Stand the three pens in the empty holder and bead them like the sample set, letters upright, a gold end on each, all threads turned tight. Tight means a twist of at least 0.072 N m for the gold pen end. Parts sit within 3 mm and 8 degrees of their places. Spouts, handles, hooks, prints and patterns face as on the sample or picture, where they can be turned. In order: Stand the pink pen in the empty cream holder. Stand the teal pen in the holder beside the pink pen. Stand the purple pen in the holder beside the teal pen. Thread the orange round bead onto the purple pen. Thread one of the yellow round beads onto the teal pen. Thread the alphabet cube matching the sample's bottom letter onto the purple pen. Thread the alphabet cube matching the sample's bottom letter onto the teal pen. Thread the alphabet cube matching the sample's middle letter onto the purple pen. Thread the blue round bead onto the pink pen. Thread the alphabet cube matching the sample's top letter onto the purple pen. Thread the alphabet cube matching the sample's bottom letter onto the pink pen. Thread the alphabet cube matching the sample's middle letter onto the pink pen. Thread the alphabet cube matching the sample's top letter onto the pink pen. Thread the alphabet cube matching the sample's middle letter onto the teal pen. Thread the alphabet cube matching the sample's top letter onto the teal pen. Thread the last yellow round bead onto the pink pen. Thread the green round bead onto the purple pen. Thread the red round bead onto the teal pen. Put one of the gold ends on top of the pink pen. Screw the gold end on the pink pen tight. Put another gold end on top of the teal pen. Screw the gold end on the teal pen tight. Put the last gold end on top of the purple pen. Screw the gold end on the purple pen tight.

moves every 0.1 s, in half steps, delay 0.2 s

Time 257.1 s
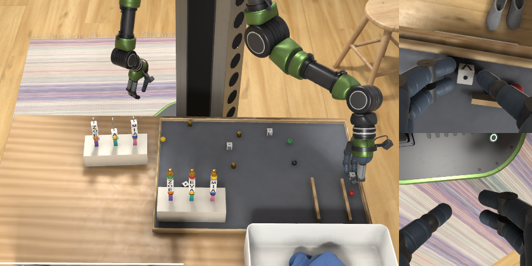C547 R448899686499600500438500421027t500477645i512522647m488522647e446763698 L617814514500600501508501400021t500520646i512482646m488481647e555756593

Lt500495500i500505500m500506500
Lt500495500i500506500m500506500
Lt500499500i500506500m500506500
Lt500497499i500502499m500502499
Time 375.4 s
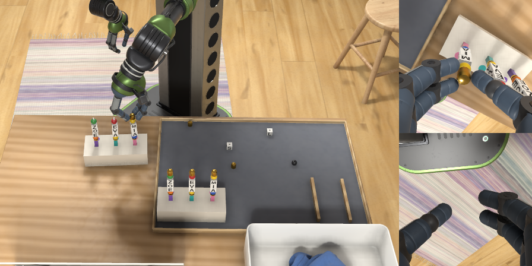C547 R428865716499600500438500421027t500477645i512522647m488522647e426729728 L461779533500600501417501444012t500515645i512485647m488486646e501725624

L498502502498474502500t500495500i500506500m500504500
L499504504500536500500t500494500i500506500m500506500
L499504504500582500500t500498499i500502499m500502499
L499502504500610500500t500496498i500504498m500504499
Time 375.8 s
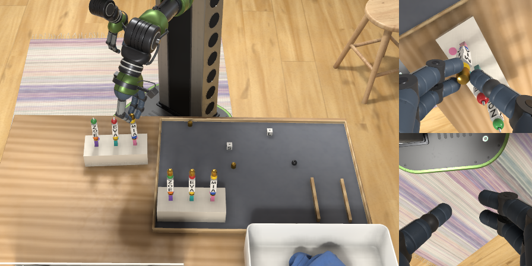C547 R428865716499600500438500421027t500477645i512522647m488522647e426729728 L461778533500600500446500416007t500512646i512489647m488488647e501726628

L499502504500618502500t500493496i500506497m500506497
L499502504500622502500t500491496m500507497
L499502504500622502500i500506497
L499500504500620502500i500506497
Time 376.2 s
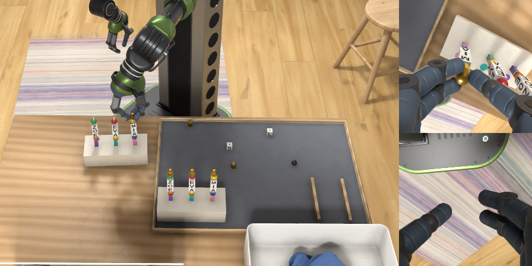C547 R428865716499600500438500421027t500477645i512522647m488522647e426729728 L461779534501600500406501467004t500511645i512491647m488489647e501725623

L501500504500620502500
L501500504502620500500
L501500504502614500500t500494498i500504499m500505498
L501500504502582500500t500498499i500501499m500502499
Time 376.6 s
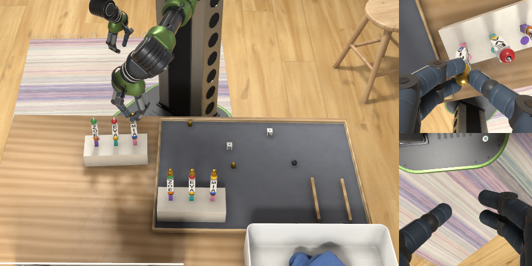C547 R428865716499600500438500421027t500477645i512522647m488522647e426729728 L461779534500600500409500541003t500511645i512491646m488489646e499721612

L500498502500538500500t500501500i500499500m500499500
L500500500500474500500t500502500i500498500m500498500
L500500500500420500500t500503500i500497500m500497500
L500500500500388500500t500503500i500497500m500497500
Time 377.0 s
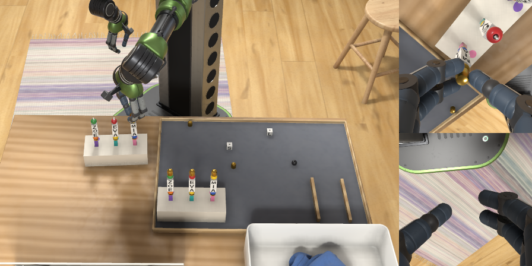C547 R428865716499600500438500421027t500477645i512522647m488522647e426729728 L461779534500600500435500576006t500512645i512490646m488488647e496716604

L500500500500378500500
L498500500500376500500i500497500
L498500500498376500500t500501500
L500500500498376500500
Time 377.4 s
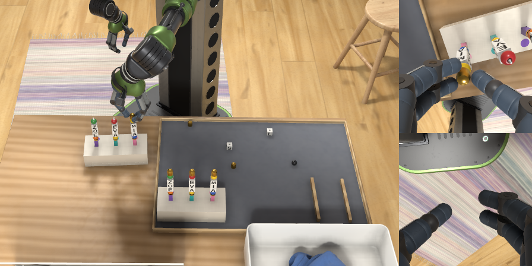C547 R428865716499600500438500421027t500477645i512522647m488522647e426729729 L461779534501600501402501518012t500515645i512487646m488485647e499721612

L502500498498376502500
L502500498498374502500
L502500500498384502500t500496500i500504500m500505500
L500502500498424502500i500505500
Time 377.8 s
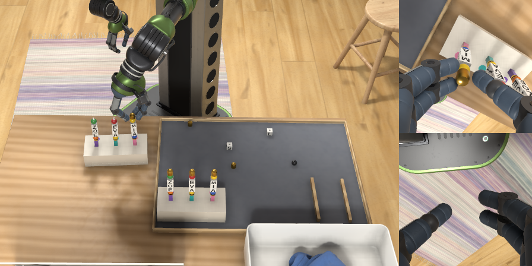C547 R428865716499600500438500421027t500477645i512522647m488522647e426729728 L461779533501600501417501444014t500516645i512485646m488485647e501725624

L500502500498474500500t500496500m500506500
L498502502500536500500t500501500i500505500m500501500
L499502504500582500500t500501500i500505500
L499502504500610500500i500505500
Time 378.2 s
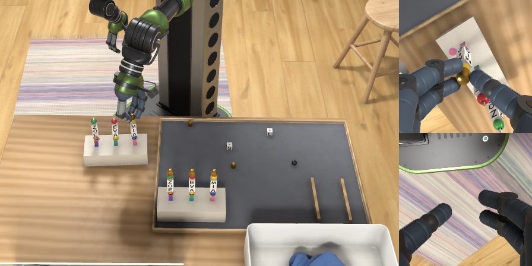C547 R428865716499600500438500421027t500477645i512522647m488522647e426729728 L461779533500600500446500416007t500513646i512489647m488488647e501726628

L499502504500618502500t500496499i500501499m500504499
L497500504500620502500t500492497i500501498m500507497
L499500504500620502500t500490496i500503498m500509497
L499500504500620502500i500504498m500508497
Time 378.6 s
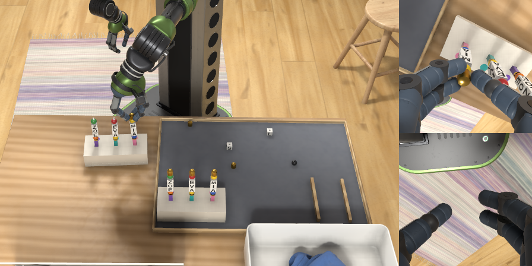C547 R428865716499600500438500421027t500477645i512522647m488522647e426729728 L461779534501600501406501467006t500513645i512492647m488489647e501725623

L501500504500620502500i500505498
L501500504500620500500
L501498504502614500500t500495498i500503499m500506498
L501498504502582500500t500498499i500501499m500502499
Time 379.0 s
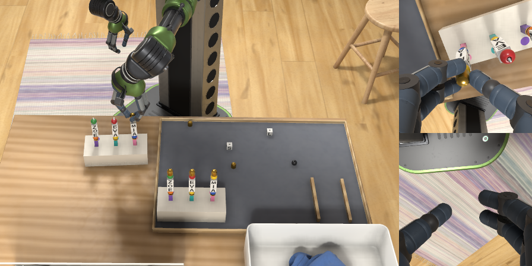C547 R428865716499600500438500421027t500477645i512522647m488522647e426729728 L461779534500600500409500541004t500511645i512492646m488489647e499721612

L499498504502538500500t500501500i500499500m500499500
L500500502500474500500t500502500i500497500m500498500
L500500500500422500500t500503500i500496500m500497500
L500500500500388500500i500497500
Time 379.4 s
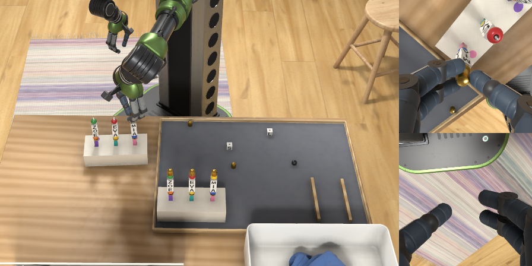C547 R428865716499600500438500421027t500477645i512522647m488522647e426729728 L461779534500600500434500575006t500513645i512491646m488488647e496716604

L500500500500378500500
L498500500500376500500i500497500m500498500
L498500500498376500500
L500500500498376500500t500501501
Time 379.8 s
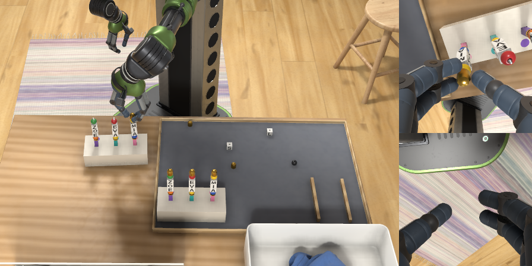C547 R428865716499600500438500421027t500477645i512522647m488522647e426729729 L461779534501600501402501518011t500515645i512488646m488486647e499721612

L502502500498376500500
L502500498498376502500
L502500498498384502500t500496500i500503501m500505500
L500500500498422502500t500495500i500504501m500506500
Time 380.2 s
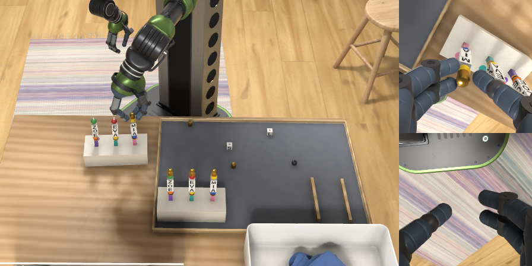C547 R428865716499600500438500421027t500477645i512522647m488522647e426729728 L461779533501600501417502444014t500516646i512486646m488484647e501725624

L500502502498474502500t500494500m500506500
L497504504500536500500t500495500i500506500m500507500
L499502504500582500500t500500499i500506499m500501499
L499502504500610500500t500497498i500503498m500504498
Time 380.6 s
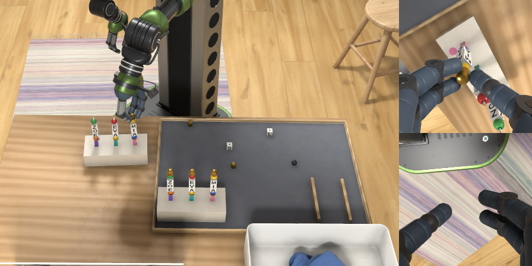C547 R428865716499600500438500421027t500477645i512522647m488522647e426729728 L461779533500600500446500416007t500512646i512488647m488488648e501726628

L499502504500618502500t500493497i500504498m500506497
L498502502500620502500t500489496i500505497m500508497
L500500502500620502500
L499500504500622502500
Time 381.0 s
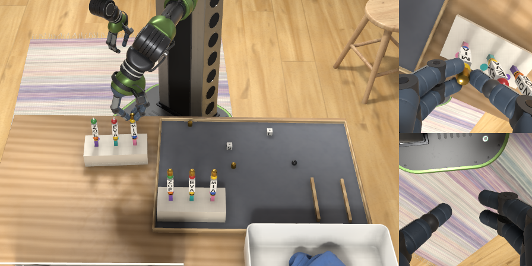C547 R428865716499600500438500421027t500477645i512522647m488522647e426729728 L461779534501600501406501467005t500512645i512490647m488490647e501725623

L501500504500620502500t500492497i500506498
L501500504500620500500
L501500504502614500500t500493497i500505498
L501500504502578500500t500492497i500506498
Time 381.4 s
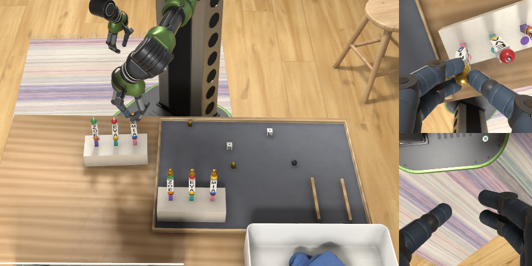C547 R428865716499600500438500421027t500477645i512522647m488522647e426729728 L461779534500600500409500541003t500510645i512490646m488490647e499721612

L499500504502538500500
Lt500495498i500504498m500507497
hold
L502500502
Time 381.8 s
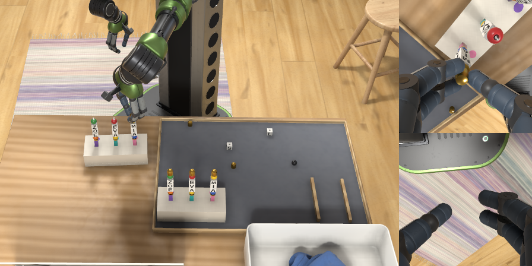C547 R428865716499600500438500421027t500477645i512522647m488522647e426729728 L461779534500600500435500576003t500510645i512491647m488490647e496716604

Lt500494498m500506498
Lt500496498i500502499m500504498
L500500502500504500500t500499500i500501500m500501500
L500500502500498500500t500501500i500499500m500499500
L500500500498460500500t500502500i500498500m500498500
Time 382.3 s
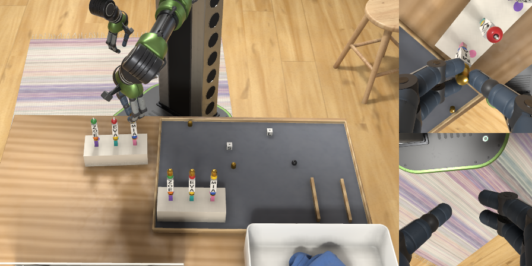C547 R428865716499600500438500421027t500477645i512522647m488522647e426729728 L461779534500600501435500576004t500511645i512490646m488490647e496716604

L500500500498416500500t500503500i500497500m500497500
L500500500500386500500t500504500i500496500m500497500
L500500500500376502500m500497500
L500500500500376502500
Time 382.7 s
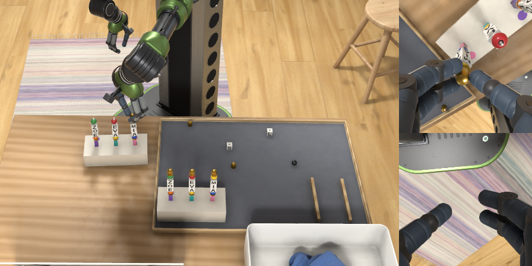C547 R428865716499600500438500421027t500477645i512522647m488522647e426729728 L461779534501600500420501560008t500513645i512488647m488487647e497718607

L500500500498376500500
L500500500498376500500
L500502498498376500500m500500499
L502502498498376502500
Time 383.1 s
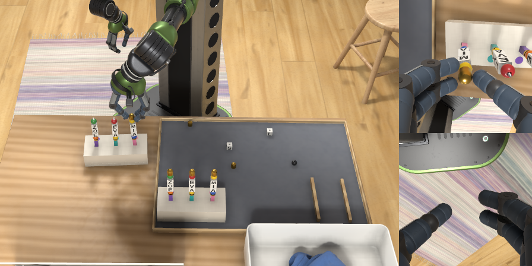C547 R428865716499600500438500421027t500477645i512522647m488522647e426729728 L461779533501600501401501487014t500516646i512485647m488485647e501723619

L500500498498386502500t500495500i500505500m500506500
L500500500498428502500m500505500
L498502502498480500500t500495500i500505500m500505500
L499504504500542500500m500506500
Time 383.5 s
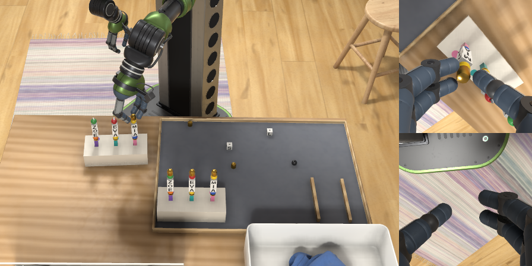C547 R428865716499600500438500421027t500477645i512522647m488522647e426729728 L461779533500600501438501422013t500516646i512486647m488486647e501726628

L499502504500586500500t500500499i500500499m500503500
L499502504500612500500t500496498i500504498m500502498
L499502504500620502500t500492497i500506498m500503498
L498500502500620502500t500490496i500508497m500504497
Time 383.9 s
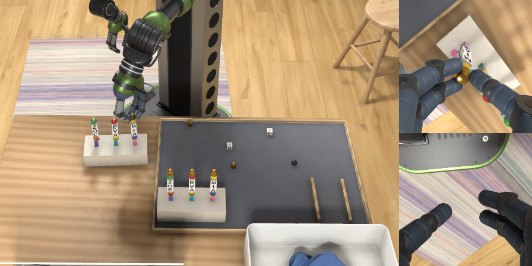C547 R428865716499600500438500421027t500477645i512522647m488522647e426729728 L461779533501600501429501430006t500513646i512489647m488491647e501726627

L499500504500620502500
L499500504500620502500i500508497m500505498
L501500504502620502500t500493497
L501500504502620500500
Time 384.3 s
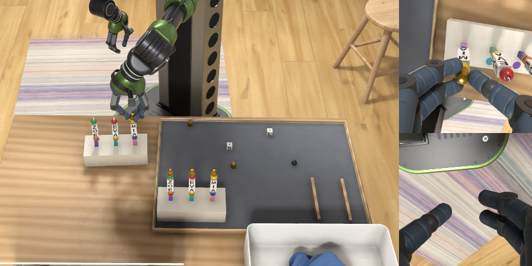C547 R428865716499600500438500421027t500477645i512522647m488522647e426729728 L461779534501600500400501497004t500511645i512489647m488491646e501723618

L501500504502612500500t500495498i500506498m500503499
L501498504500578500500t500499500i500502500m500501500
L500498502500532500500t500501500i500499500m500499500
L500498502500468500500t500502500i500498500m500498500
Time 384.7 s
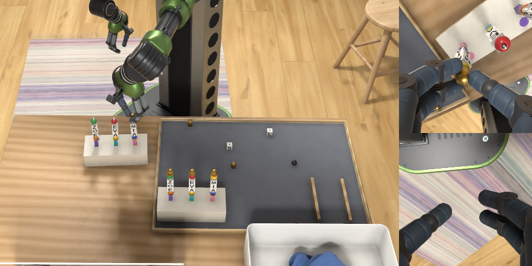C547 R428865716499600500438500421027t500477645i512522647m488522647e426729728 L461779534500600500424500565004t500511645i512489647m488491646e497717606

L500500500500416500500t500503500i500497500m500496500
L500500500500386500500
L500500500500378500500
L498500500500376500500m500498500
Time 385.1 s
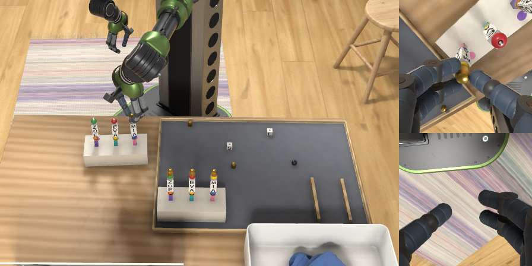C547 R428865716499600500438500421027t500477645i512522647m488522647e426729728 L461779534500600500420500560009t500513645i512486647m488489646e498718607

L498502498500376500500t500501500i500500499
L500502498498376500500
L502500498498376500500t500501500m500499500
L502500500498376502500t500501500
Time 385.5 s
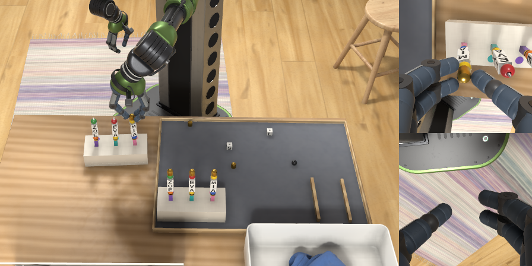C547 R428865716499600500438500421027t500477645i512522647m488522647e426729728 L461779533501600501401501487012t500515645i512485647m488486646e501723618

L502500500498386502500t500495500i500504500m500504500
L500500500498428502500t500495500
L500502500498480500500i500504500
L498504502498542500500i500505500m500504500
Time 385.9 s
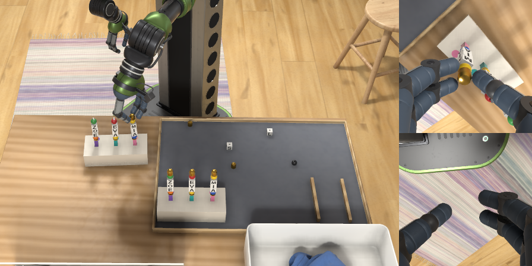C547 R428865716499600500438500421027t500477645i512522647m488522647e426729728 L461779533500600501437501422012t500515645i512486646m488486646e501726627

L499504504500586500500i500501500m500501500
L499502504500610500500t500495498i500503499m500503499
L499502504500618502500t500492496i500505497m500504498
L497502504500620502500t500491496i500506497m500505498
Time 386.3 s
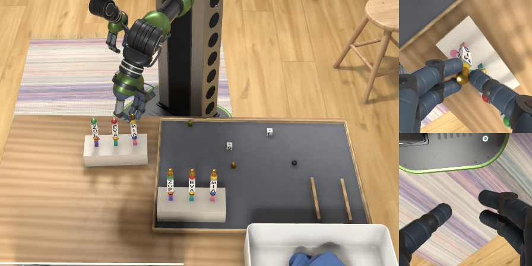C547 R428865716499600500438500421027t500477645i512522647m488522647e426729728 L461779533501600501429501430006t500512646i512489647m488489647e501726627

L499502504500622502500m500506498
L499500504500622502500i500506498
L501500504502620502500
L501500504502620500500
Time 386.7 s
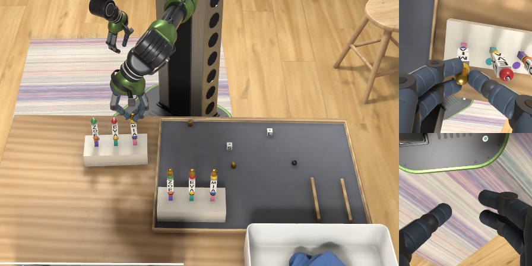C547 R428865716499600500438500421027t500477645i512522647m488522647e426729728 L461779534501600500400501497004t500510645i512489646m488489646e500723618

L501500504502610500500
L501500504500574500500
hold
L502500502500510500500
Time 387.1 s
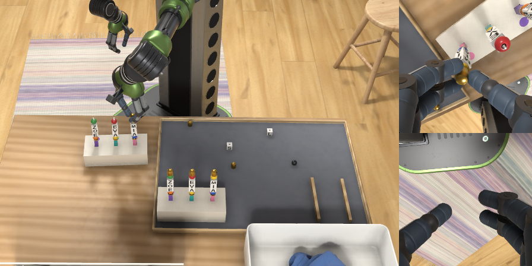C547 R428865716499600500438500421027t500477645i512522647m488522647e426729728 L461779534500600500424500565004t500510645i512489646m488490646e497717606

hold
L500500502
L500500502500496500500
L500500502500482500500
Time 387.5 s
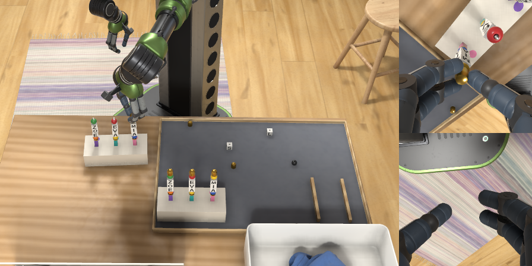C547 R428865716499600500438500421027t500477645i512522647m488522647e426729728 L461779534500600500435500576004t500510645i512489646m488490646e496716604

L500500502500472500500
L500500502500476500500
Lt500495498i500504498m500504498
Lt500498500i500501500m500501500
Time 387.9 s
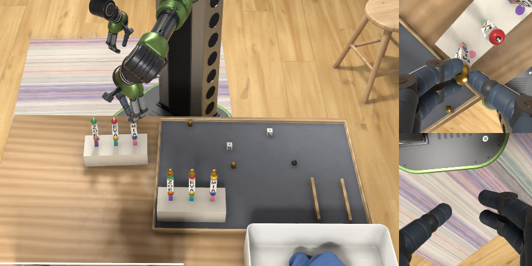C547 R428865716499600500438500421027t500477645i512522647m488522647e426729728 L461779534500600501429500570004t500510645i512489646m488489646e497717605

Lt500501500i500499500m500499500
Lt500502500i500498500m500498500
Lt500503500i500497500m500497500
Lt500505500i500495500m500495500
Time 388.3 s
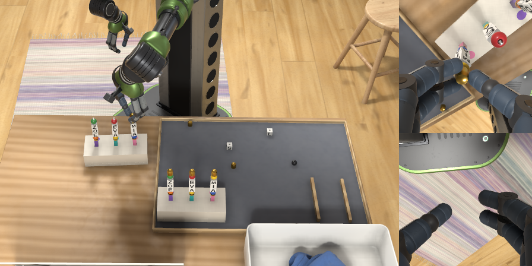C547 R428865716499600500438500421027t500477645i512522647m488522647e426729728 L461779534500600501425500566006t500511645i512488647m488489647e497717605

Lt500506500i500493500m500493500
Lt500505500i500496500m500495500
hold
hold
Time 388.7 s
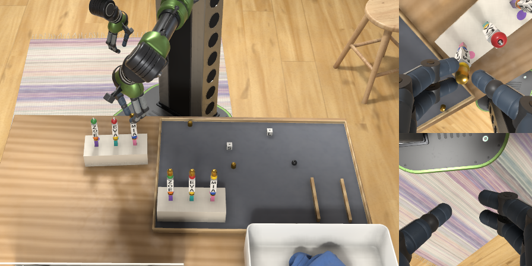C547 R428865716499600500438500421027t500477645i512522647m488522647e426729728 L461779534500600501425500566015t500516645i512484647m488484647e497717605

hold
Lt500501500
hold
L502494502
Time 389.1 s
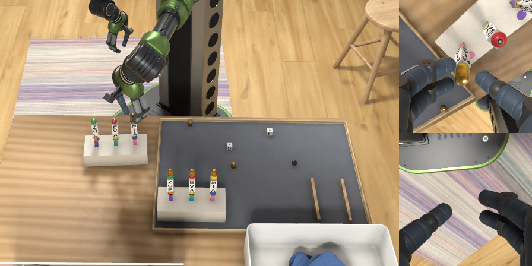C547 R428865716499600500438500421027t500477645i512522647m488522647e426729728 L461779534500600501425500566020t500519645i512482647m488481647e497717605

L502484502
L502472502
L498466500498502502500t500503500i500497500m500497500
L494476491489510504500
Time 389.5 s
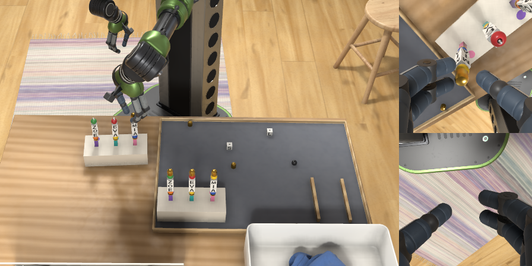C547 R428865716499600500438500421027t500477645i512522647m488522647e426729728 L461778534500600500425500566021t500520645i512482647m488481647e497717606

L490492480480518506500i500497500
L487502473472526506500
L486504470470530508500
L484502470470530508500
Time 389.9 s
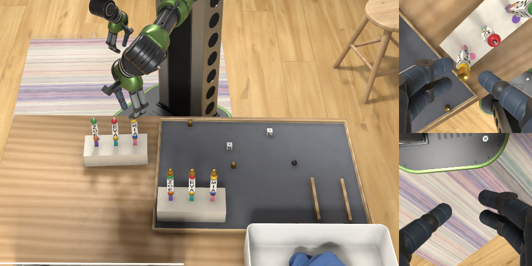C547 R428865716499600500438500421027t500477645i512522647m488522647e426729728 L460773532498600495429502570026t500522645i512479647m488479647e497717606

L483500472470532506500
L483498472468532506500
L483498474468532506500
L482496478470532506500
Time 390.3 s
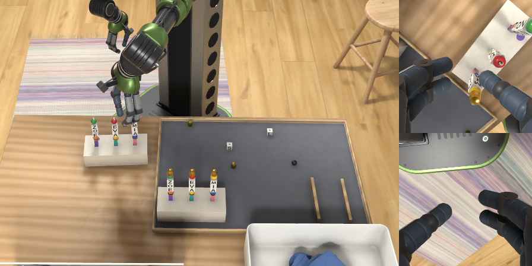C547 R428865716499600500438500421027t500477645i512522647m488522647e426729728 L457774526490597477443513581027t500523645i512479647m488478647e497718607

L482496480471534504500
L481494482471534502500
L481492482471534502500
L481492484473534503500
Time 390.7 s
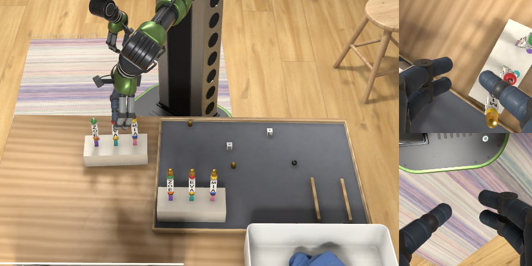C547 R428865716499600500438500421027t500477645i512522647m488522647e426729728 L453773521481591462460528587027t500523645i512479647m488478647e497719609

L481492486473536501500
L482492490473536501500
L481490492473536501500
L481490494474536499500
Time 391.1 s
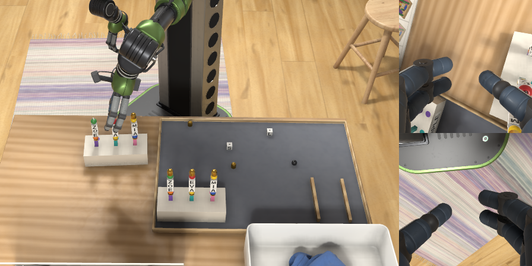C547 R428865716499600500438500421027t500477645i512522647m488522647e426729728 L449771517470583453479543588027t500523645i512479647m488478647e496720611

L480490496474536499500
L480490498474536497500
L482490500476536497500
L484490501476536497500
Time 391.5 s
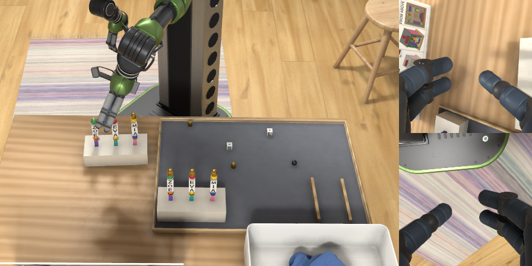C547 R428865716499600500438500421027t500477645i512522647m488522647e426729728 L445769516459575448499557582027t500523645i512479647m488478647e496720612

L483492503477536495500
L485492505477538495500
L484494507477538493500
L485494511477538493500
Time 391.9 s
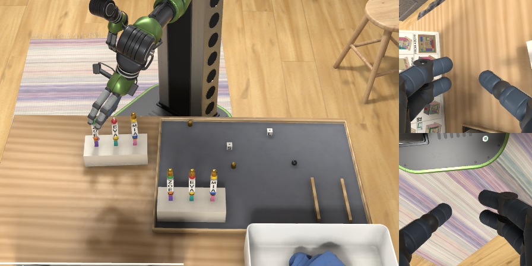C547 R428865716499600500438500421027t500477645i512522647m488522647e426729728 L442767516448568448518568571027t500523645i512479647m488478647e496721614

L485494511477538493500
L487496514477538491500
L487496514479538492500
L489498514480538490500
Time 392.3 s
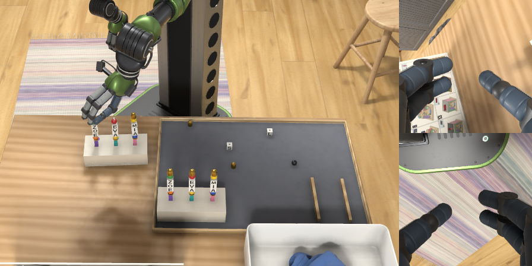C547 R428865716499600500438500421027t500477645i512522647m488522647e426729728 L439766517438562452536576554027t500523645i512479647m488478647e497722615

L491498514480538490500
L492500517480538490500
L494500519480538490500
L496502520482538488500
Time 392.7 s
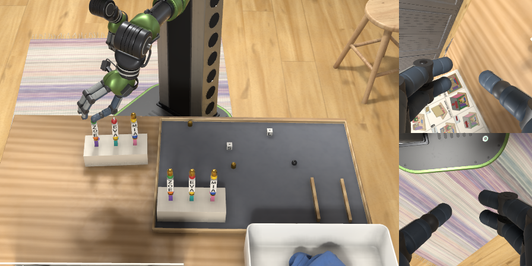C547 R428865716499600500438500421027t500477645i512522647m488522647e426729728 L436765519431561460551580532027t500523645i512479647m488478647e496722617

L496502520482536488500
L498504518482536486500
L500506520481538486500
L502506519481538484500
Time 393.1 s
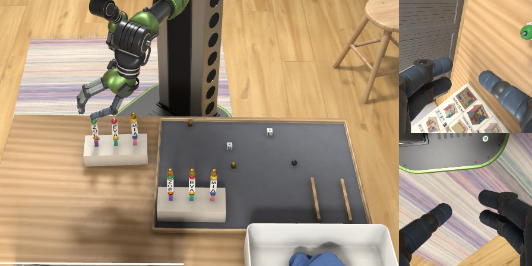C547 R428865716499600500438500421027t500477645i512522647m488522647e426729728 L435765523427561470562578509027t500523645i512479647m488478647e497723618

L504506521483538484500
L506506520483538484500
L508508520485538483500
L510510519485536483500
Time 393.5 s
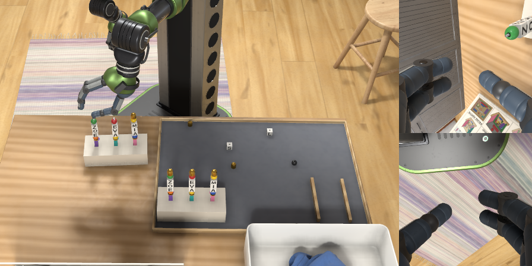C547 R428865716499600500438500421027t500477645i512522647m488522647e426729728 L435766526427565480568572485027t500523645i512479647m488478647e497723620

L511510517483536482500
L513510517483536482500
L515508517484536480500
L517510516486536479500
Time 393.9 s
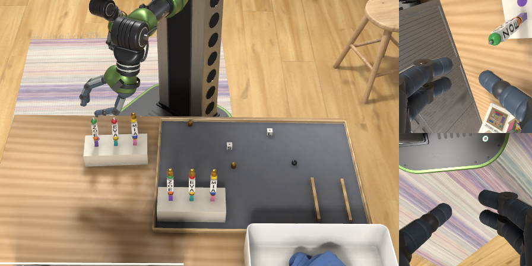C547 R428865716499600500438500421027t500477645i512522647m488522647e426729728 L437768530431572490569561462027t500523645i512479647m488478647e497724621

L519510516486536479500
L519510514486536479500
L522510513486536477500
L522508511486536477500
